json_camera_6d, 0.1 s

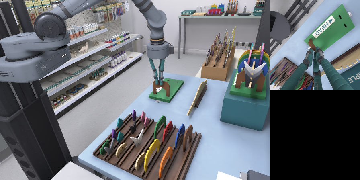R 125 -43 952, 11 86 49, 51 -48 72, 11. Base. Camera 1342, -9 -86 -49
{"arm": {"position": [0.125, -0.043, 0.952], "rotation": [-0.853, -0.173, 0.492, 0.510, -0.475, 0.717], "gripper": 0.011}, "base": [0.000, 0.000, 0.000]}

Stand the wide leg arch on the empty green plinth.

{"arm": {"position": [0.125, -0.038, 0.955], "rotation": [-0.854, -0.174, 0.491, 0.509, -0.476, 0.717], "gripper": 0.000}, "base": [0.000, 0.000, 0.000]}
